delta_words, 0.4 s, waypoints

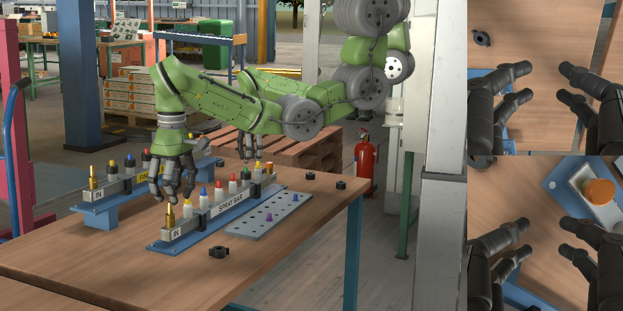R 53 534 2007, 0 100 0, 28 0 -96, 32, tips 18 -24 147, 18 24 146, -18 24 147, -18 -24 146. L -129 429 1300, 0 100 0, -50 0 -87, 28, tips 18 22 147, 18 -22 146, -18 -22 147, -18 22 147. Base. Camera 633, 0 26 97, 100 0 0

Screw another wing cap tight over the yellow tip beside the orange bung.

R right 30 down 26 away 59 tipaway 1 ccw 41 open 1t500500500i500500500m500501500r500499500 L right 0 tipaway 0 open 1t500501500i500501500m500500499r500500499 B500500500
